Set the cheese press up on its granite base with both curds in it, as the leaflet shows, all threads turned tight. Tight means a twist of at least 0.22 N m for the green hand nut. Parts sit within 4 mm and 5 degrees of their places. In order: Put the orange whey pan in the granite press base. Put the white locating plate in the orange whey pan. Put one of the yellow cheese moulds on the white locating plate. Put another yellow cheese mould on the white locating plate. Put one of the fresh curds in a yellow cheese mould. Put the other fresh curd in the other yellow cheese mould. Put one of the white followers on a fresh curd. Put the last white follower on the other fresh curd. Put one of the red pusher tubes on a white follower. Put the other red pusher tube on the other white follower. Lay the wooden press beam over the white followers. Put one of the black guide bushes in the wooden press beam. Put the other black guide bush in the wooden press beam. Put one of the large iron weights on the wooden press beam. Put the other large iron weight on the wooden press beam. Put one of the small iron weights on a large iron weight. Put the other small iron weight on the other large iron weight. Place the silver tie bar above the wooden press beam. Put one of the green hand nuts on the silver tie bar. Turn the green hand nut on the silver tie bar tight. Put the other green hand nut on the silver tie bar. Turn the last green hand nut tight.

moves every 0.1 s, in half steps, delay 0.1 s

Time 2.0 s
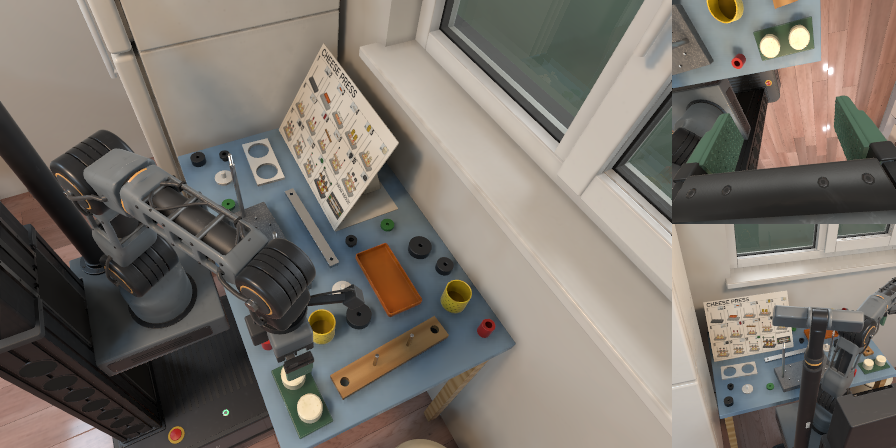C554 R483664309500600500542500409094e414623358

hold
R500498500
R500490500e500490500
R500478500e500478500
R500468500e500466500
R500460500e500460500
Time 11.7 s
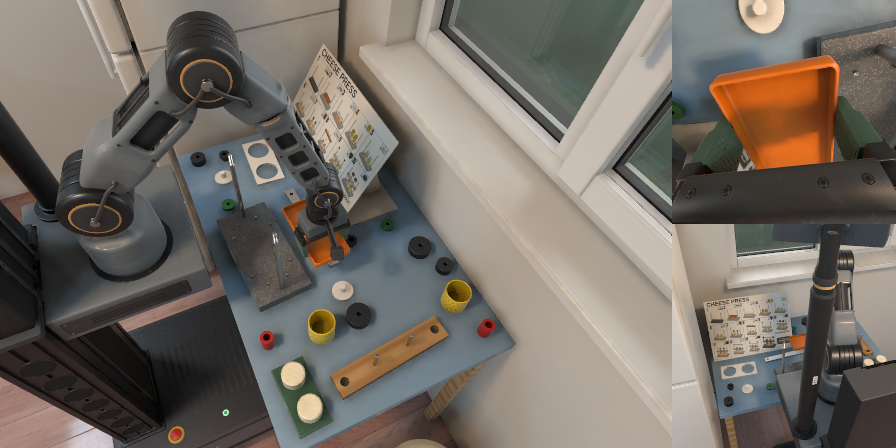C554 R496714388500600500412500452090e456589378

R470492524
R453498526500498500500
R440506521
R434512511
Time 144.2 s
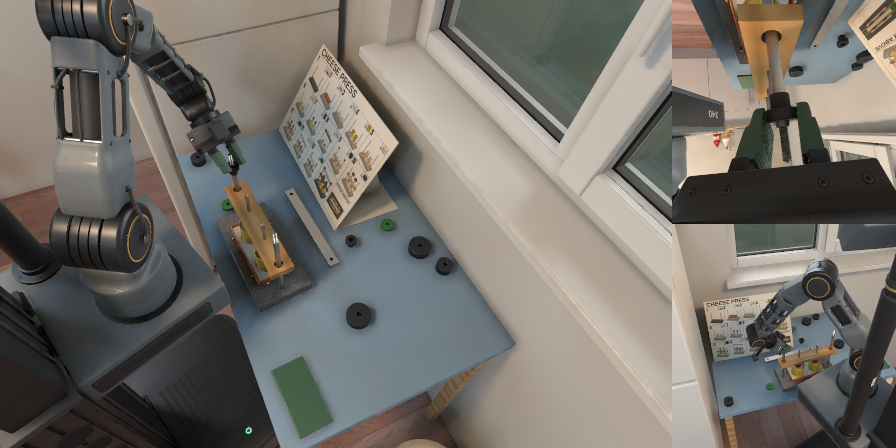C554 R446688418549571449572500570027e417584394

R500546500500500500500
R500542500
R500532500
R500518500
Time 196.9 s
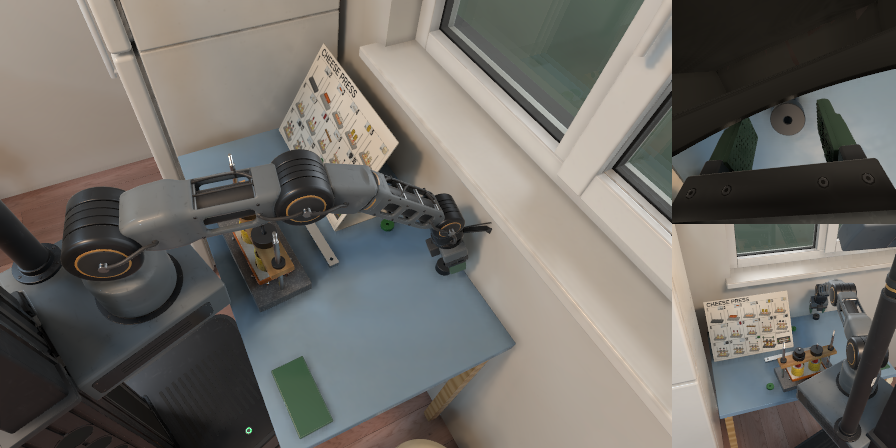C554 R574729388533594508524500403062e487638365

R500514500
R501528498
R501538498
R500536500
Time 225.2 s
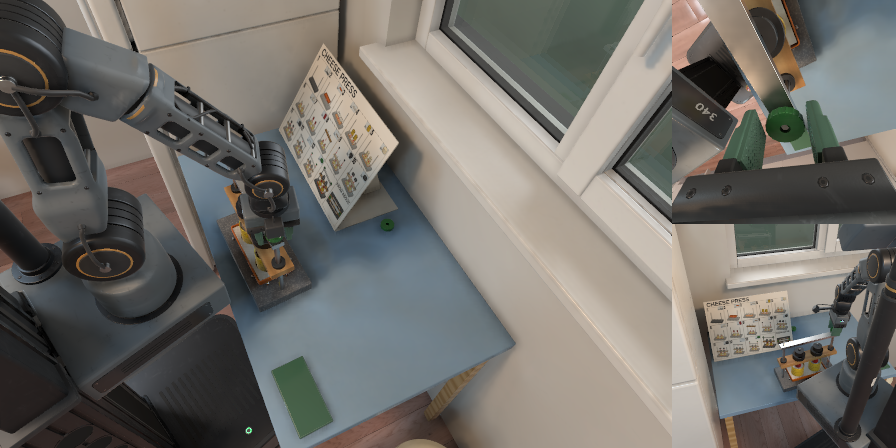C554 R473679368499600503597500525044e418567348

hold
R500500500
hold
R500500500502504501460
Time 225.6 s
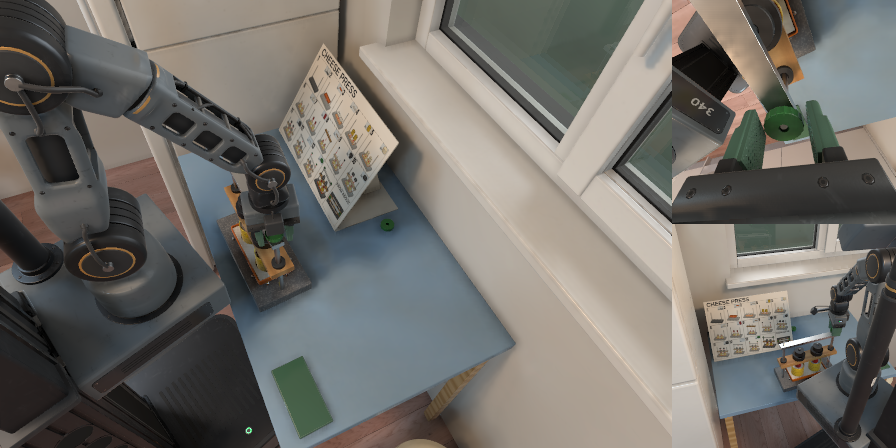C554 R473679368500600500597500525044e418567348

R500500500502512501460
R500500500500526500460
R500500500500546500460
R500500500500568500500
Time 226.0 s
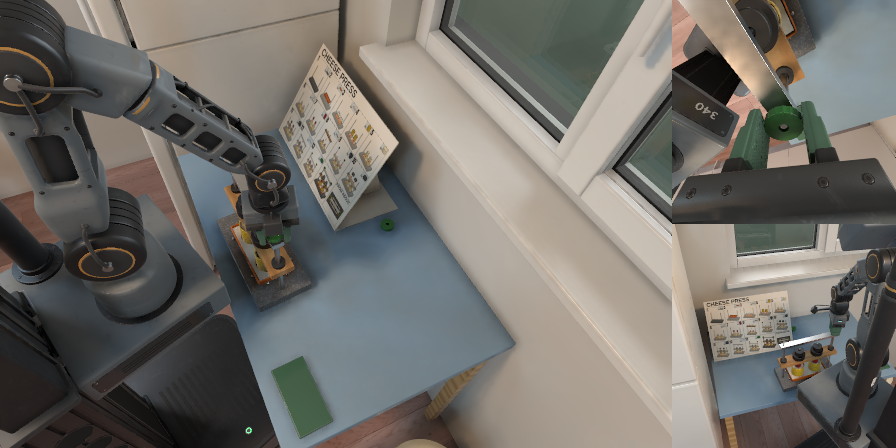C554 R473679368500600500599500515034e418567348

R500500500500590500500
R500500500500604500500
R500500500500610500500
R500500500500610500500
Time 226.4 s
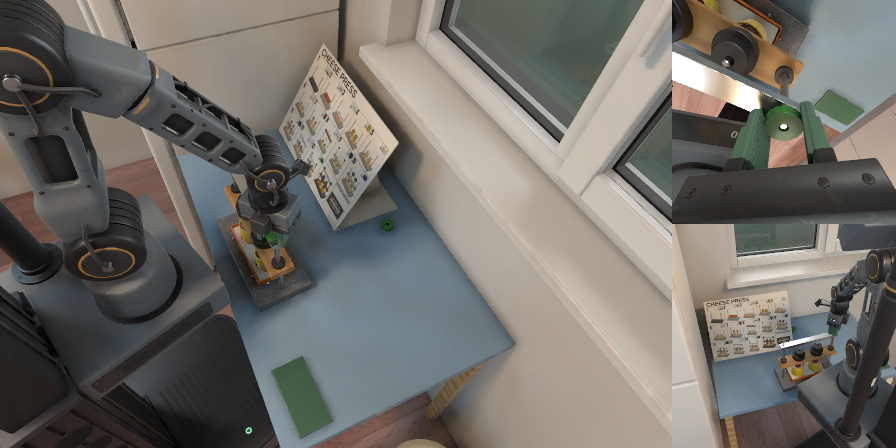C554 R473679368500600500589500454034e418567348

R500500500500610500500
R501500498500610500500
R501500498500612500500
R501500498500610500500
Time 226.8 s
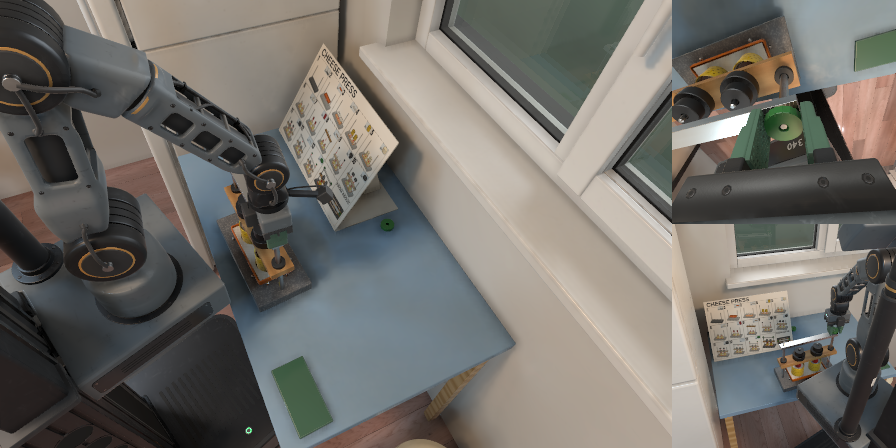C554 R473679368500600500527500404034e418567348

R501500498500610500500
R501500498500610500500
R501500498500612500500
R502500497502610501500
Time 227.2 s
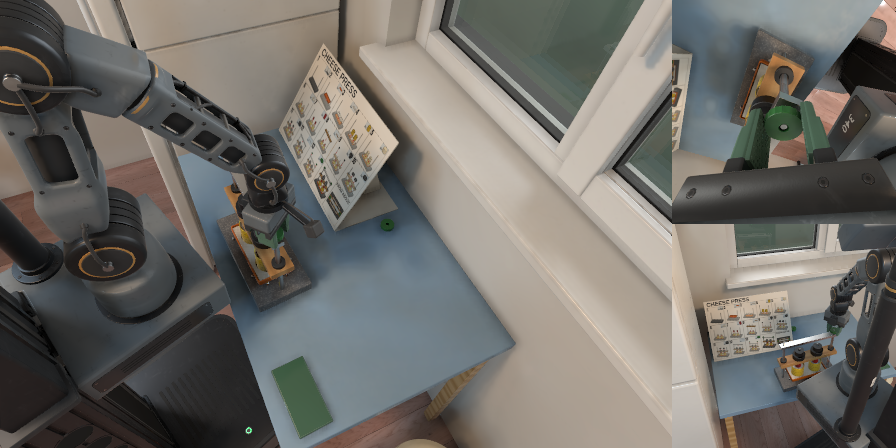C554 R473679368500600500449500414034e418567348

R502500497502610501500
R502500497500610500500
R499500497499610502500
R499500497499610502500
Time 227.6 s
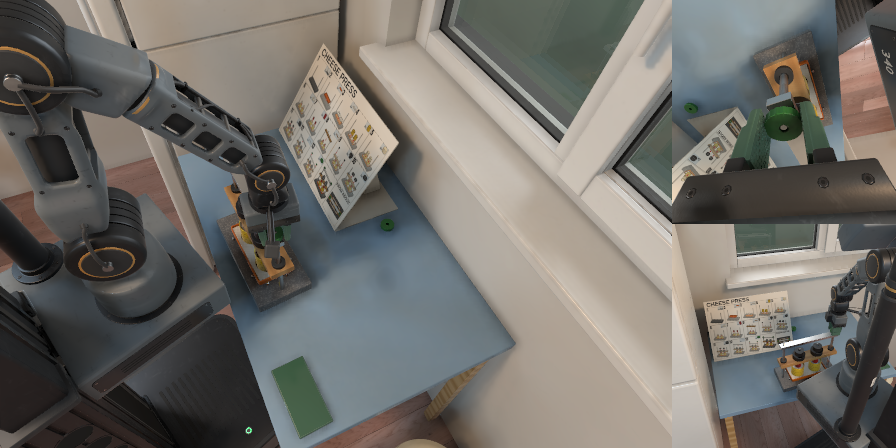C554 R473679368500600500402500479033e418567348

R499500497500612500500
R499500497500608500500
R499500497499600502500
R499500497499578502500
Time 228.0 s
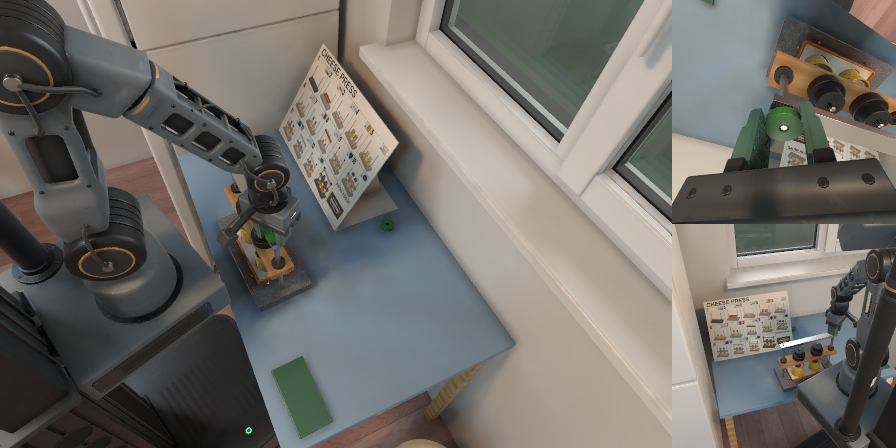C554 R473679368500600500417500556033e418567348

R499500497500540500500
R499500497500512500500
hold
hold
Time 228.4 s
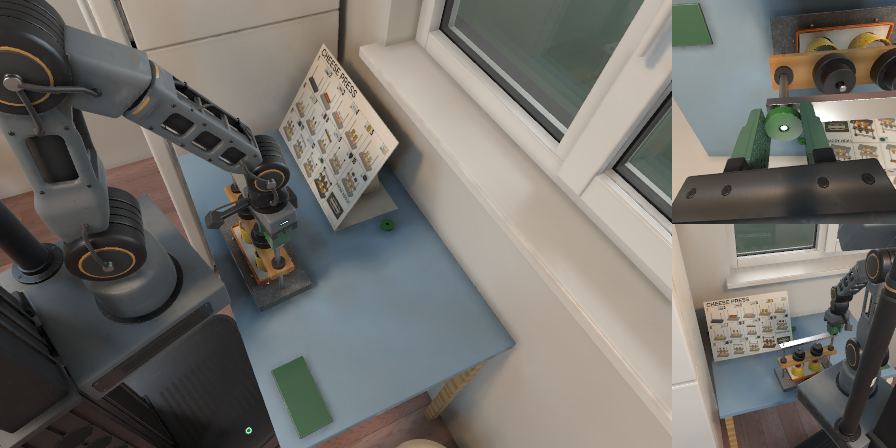C554 R473679368500600500442500582033e418567348

R500500500500500500500
hold
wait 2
R501500498500492500511
R499500497500480500500
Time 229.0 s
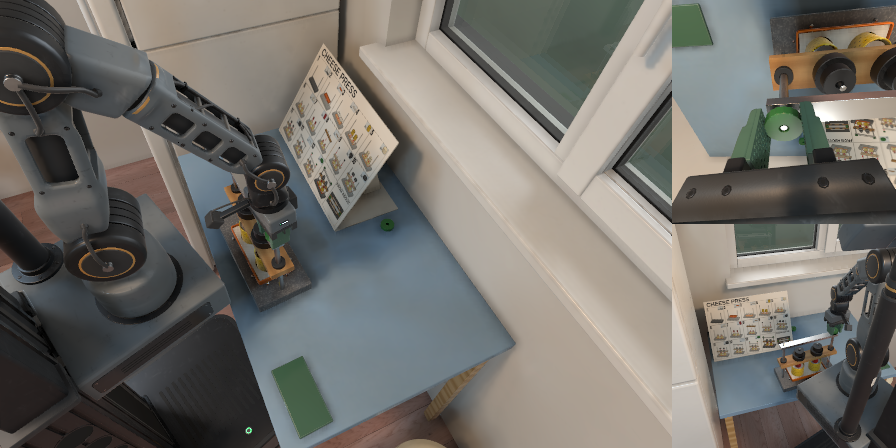C554 R473679368500600500441500581033e418567348

R499500497500460500500
R499500497500438500500
R501500498500414500500
R500500500500396500500
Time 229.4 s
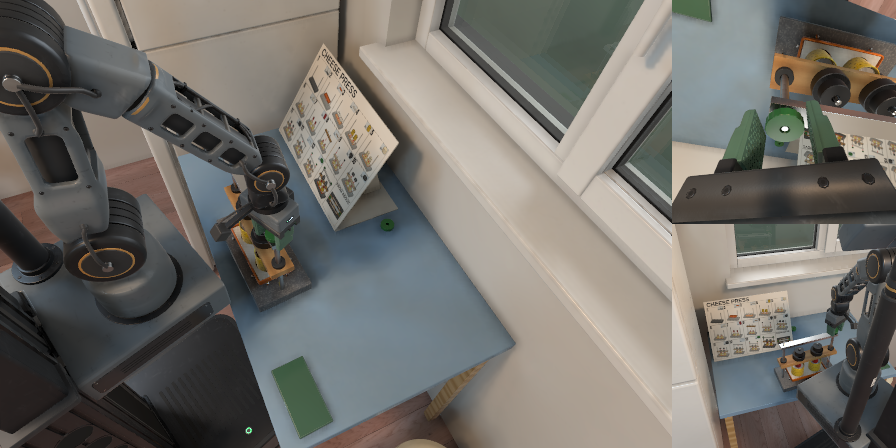C554 R473679368500600500412500548044e418567348

R500500500500388500500
R500500500500386500500
R500500500500386500500
R500500500500386500500
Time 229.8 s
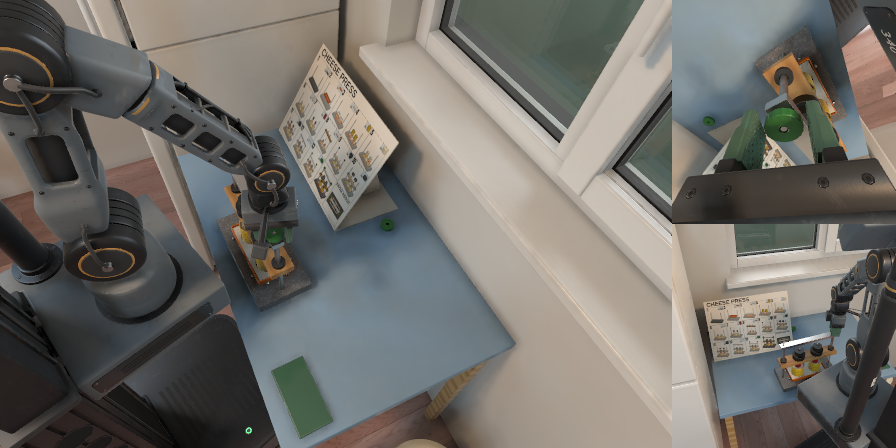C554 R473679368500600500403500477044e418567348

R500500500500386500500
R500500500500386500500
R500500500500386500500
R500500500500384500500
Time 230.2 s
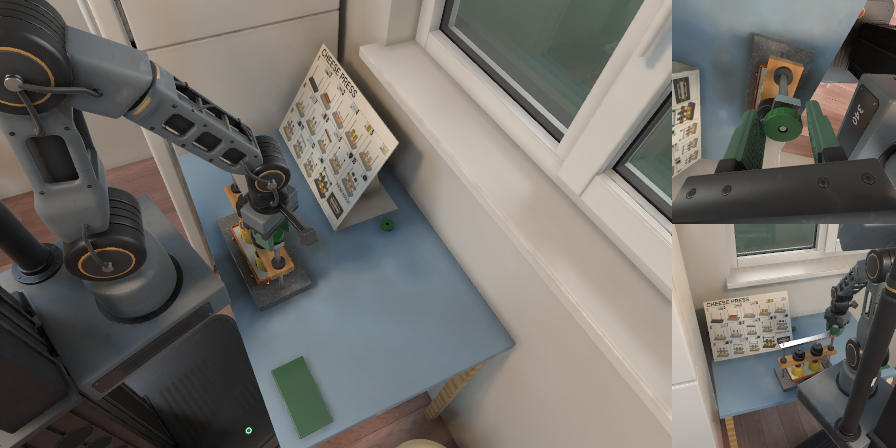C554 R473679368500600500462500408044e418567348

R500500500500386500500
R500500500500386500500
R500500500501386498500
R500500500501386498500
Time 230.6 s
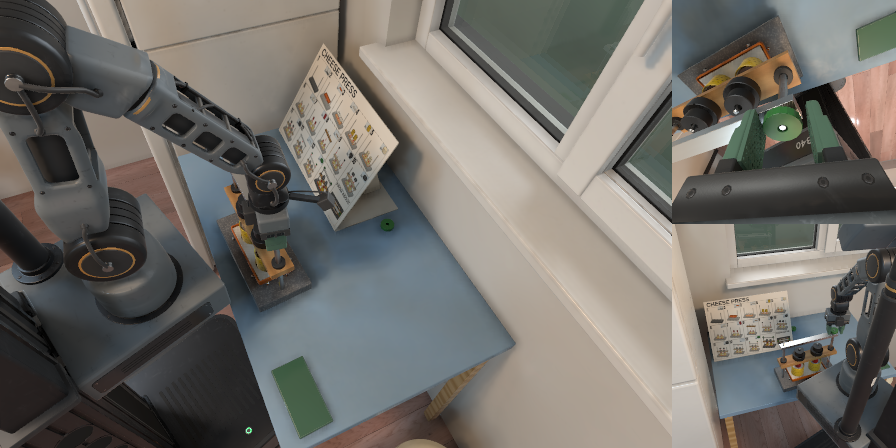C554 R473679368500600500535500406044e418567348

R500500500500386500500
R500500500500384500500
R500500500500386500500
R500500500500386500500
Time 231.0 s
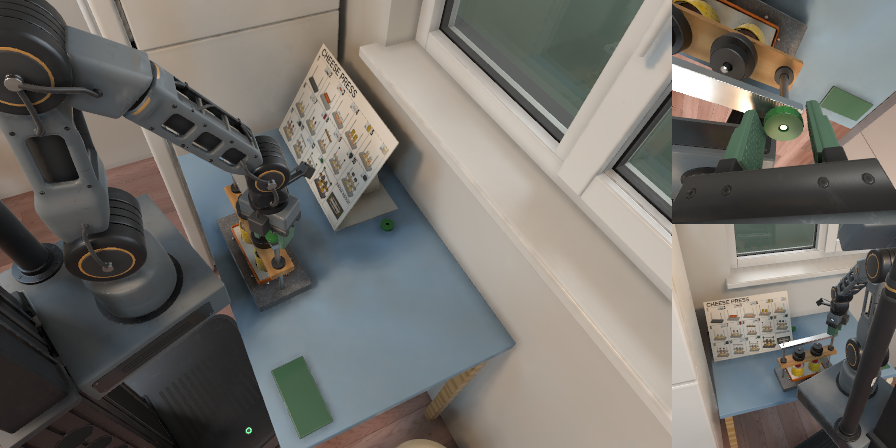C554 R473679368500600500596500474044e418567348

R500500500500386500500
R500500500500386500500
R500500500500386500500
R500500500501384498500
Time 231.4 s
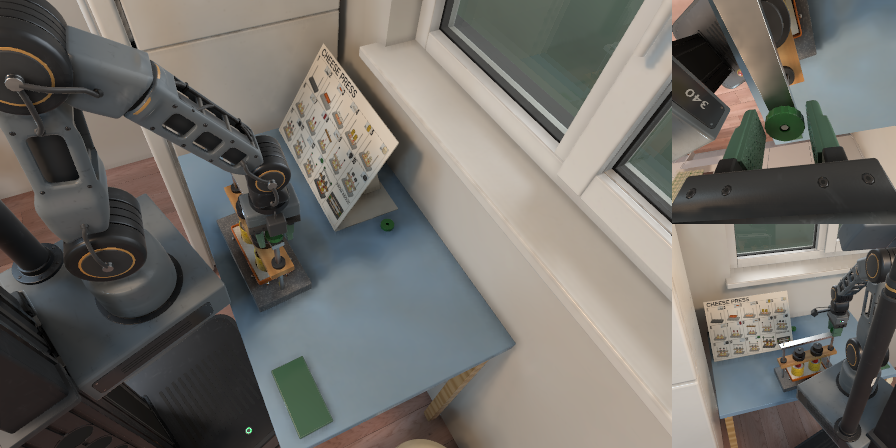C554 R473679368499600500583501555044e418567348

R502500501501386498500
R500498500500388500500
R500500500500394500500
R500500500500406500500
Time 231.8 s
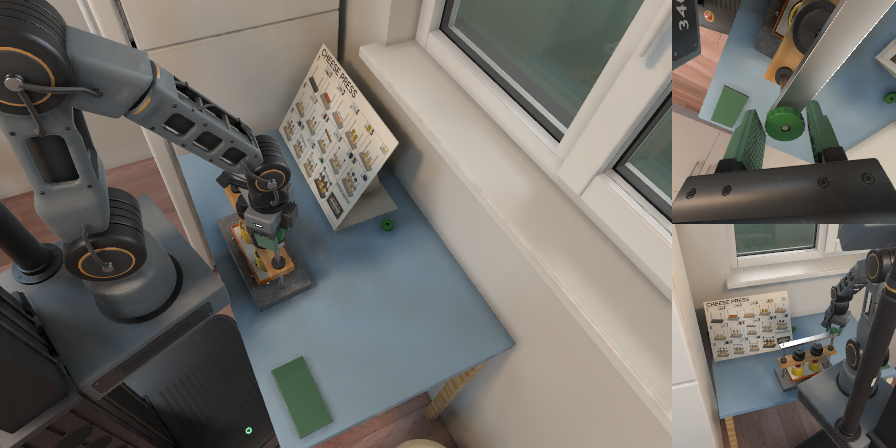C554 R473679368500600500516500599044e418567348

R500500500500442500500
hold
hold
hold
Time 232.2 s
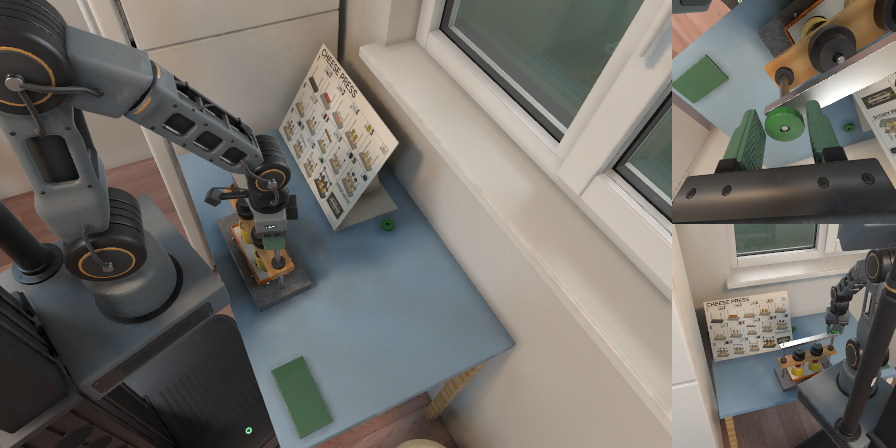C554 R473679368500600500490500600044e418567348

R500500500500508500460
R500500500500518500460
R500500500500538500460
R500500500500558500500
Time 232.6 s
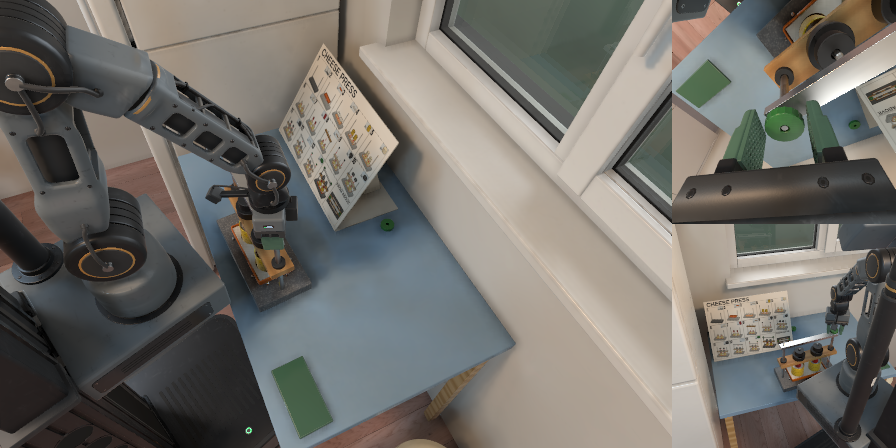C554 R473679368500600500505500600044e418567348

R500500500500580500500
R500500500500596500463
R499500497500604500500
R499500497500606500500
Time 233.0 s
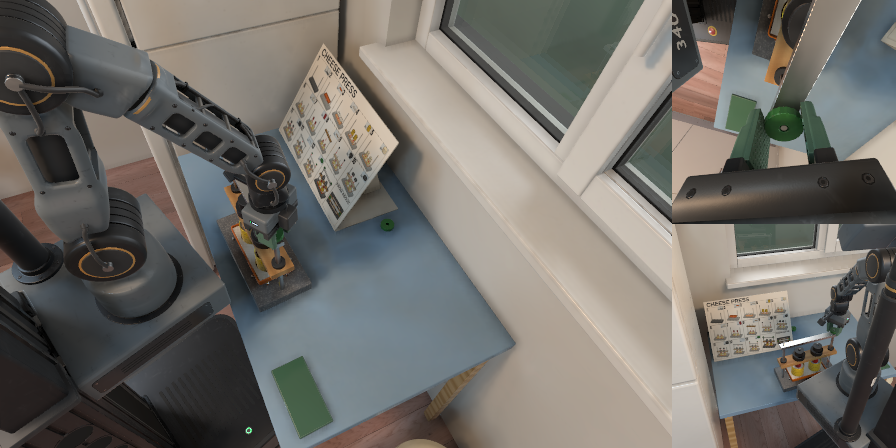C554 R473679368500600500566500575034e418567348

R499500497500606500500
R499500497499606502500
R499500497499606502500
R499500497500606500500
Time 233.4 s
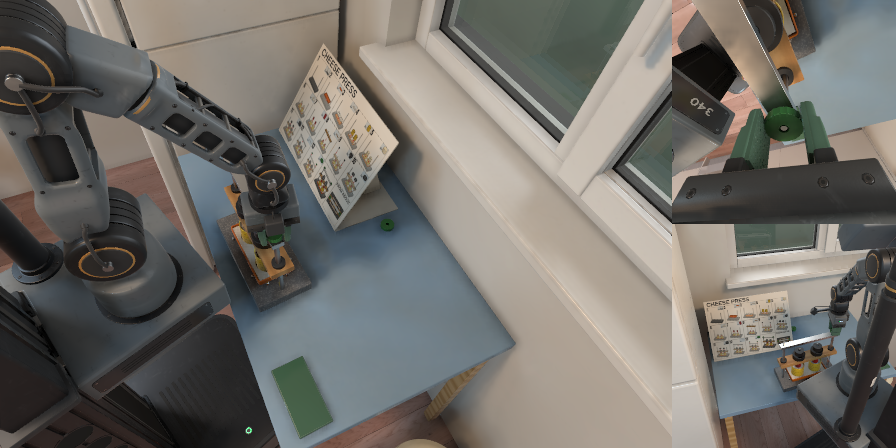C554 R473679368500600500599500516034e418567348

R499500497500606500500
R499500497499608502500
R499500497499606502500
R499500497500606500500
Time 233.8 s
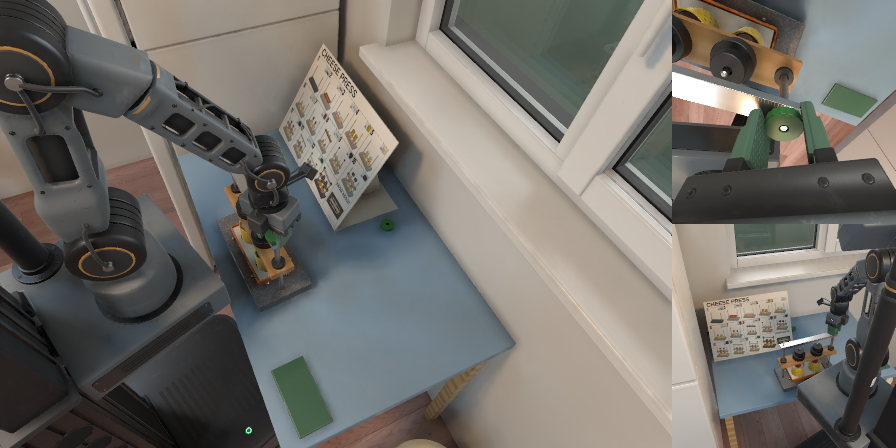C554 R473679368500600500581500441034e418567348

R499500497500606500500
R499500497500606500500
R499500497502606501500
R499500497502606501500
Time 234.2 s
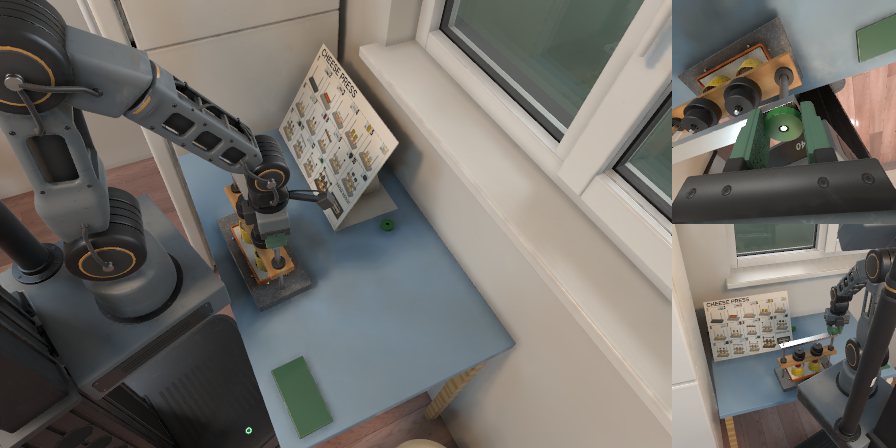C554 R473679368500600500515500401034e418567348

R499500497500606500500
R499500497500606500500
R499500497500606500500
R499500497500608500500
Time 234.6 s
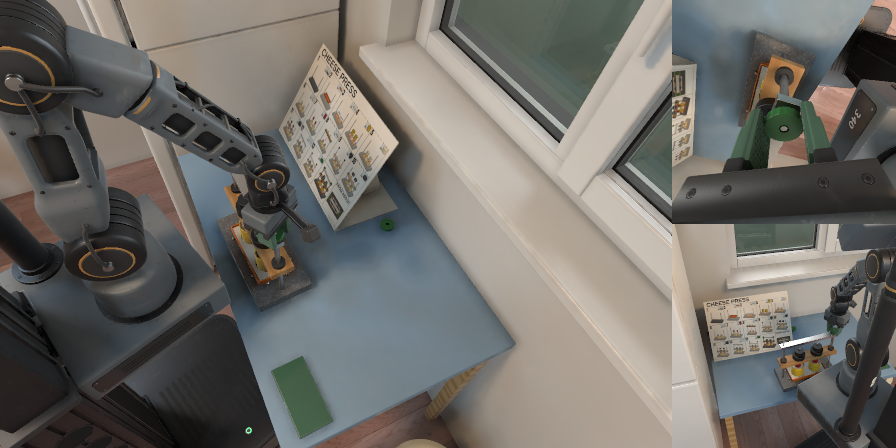C554 R473679368500600500440500420034e418567348

R499500497500606500500
R499500497500606500500
R499500497500606500500
R499500497500606500500
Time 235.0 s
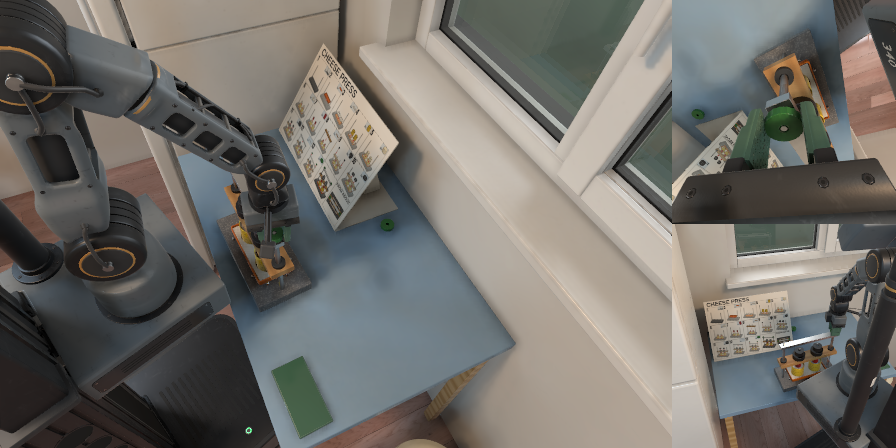C554 R473679368500600500401500486034e418567348

R499500497500606500500
R499500497500606500500
R499500497500600500500
R499500497500588500500
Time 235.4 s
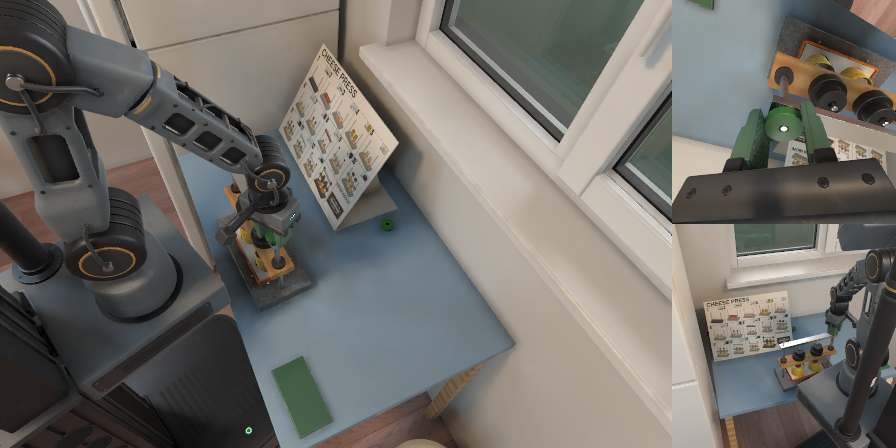C554 R473679368500600500420500560034e418567348

R499500497500554500500
hold
hold
hold
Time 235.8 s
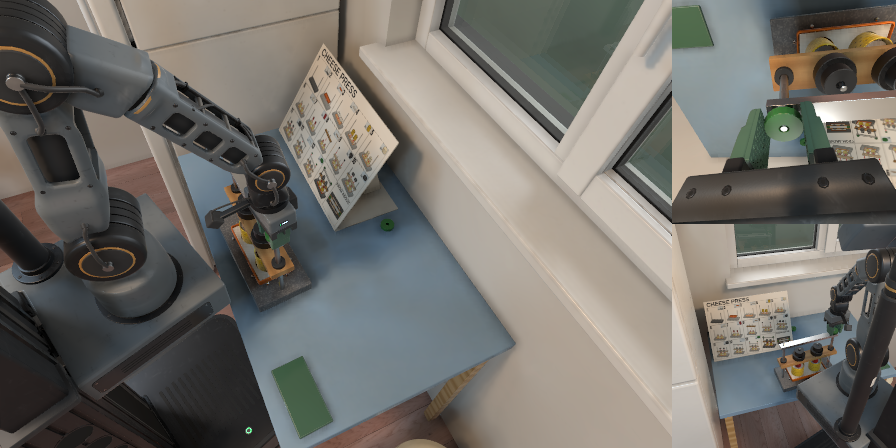C554 R473679368500600500444500583034e418567348

R500500500500500500500
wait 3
R501500498500492500510
R499500497500480500500
R499500497500458500500
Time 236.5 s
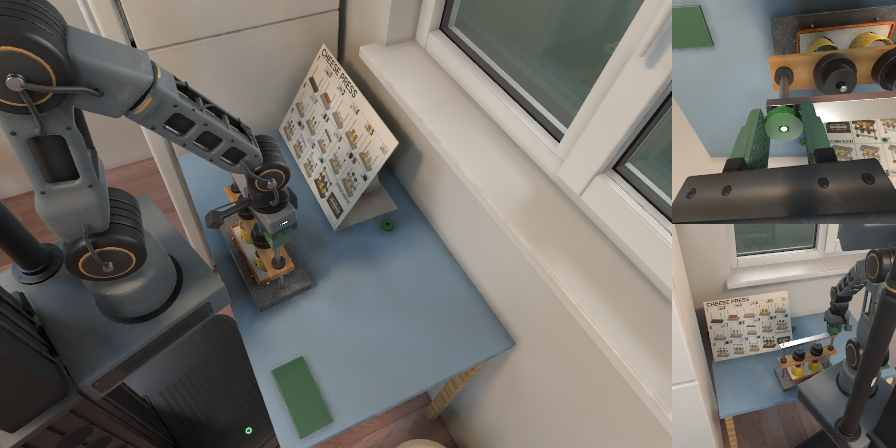C554 R473679368500600500442500582034e418567348

R501500498500438500500
R500500500500414500500
R500500500500396500500
R500500500500388500500
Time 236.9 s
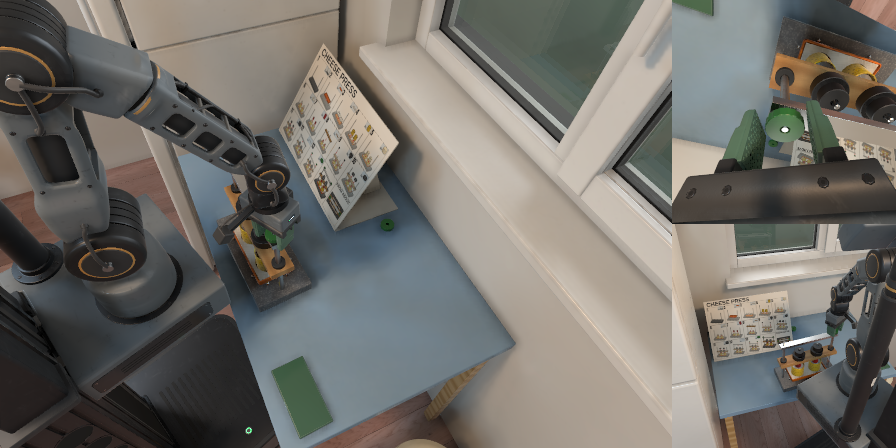C554 R473679368500600500413500548044e418567348

R500500500500386500500
R500500500500384500500
R500500500500384500500
R500500500500386500500
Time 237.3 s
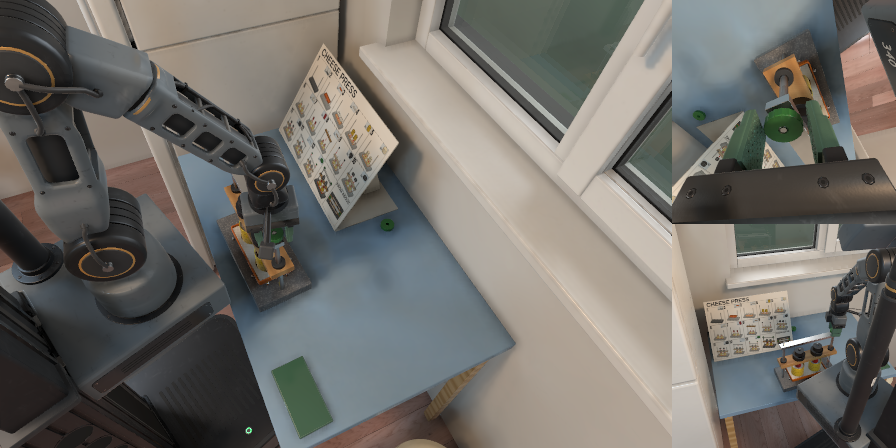C554 R473679368500600500406500467044e418567348

R500500500500386500500
R500500500500386500500
R500500500500386500500
R500500500500384500500
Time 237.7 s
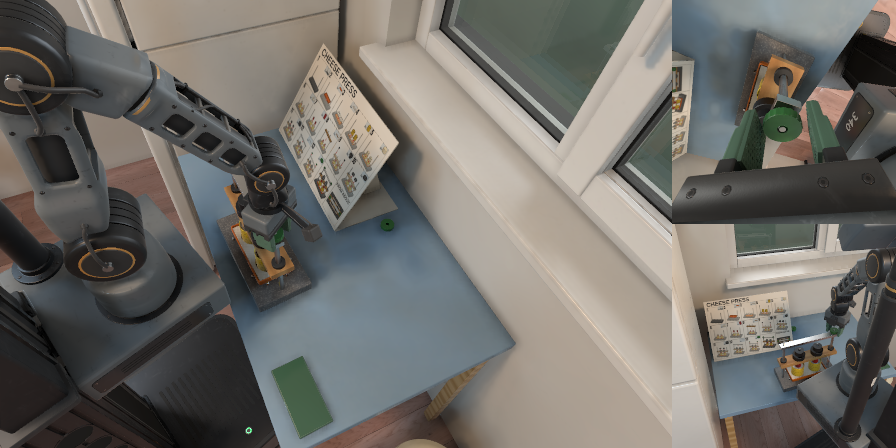C554 R473679368500600500462500407044e418567348

R500500500500384500500
R500500500500386500500
R500500500500386500500
R500500500500386500500
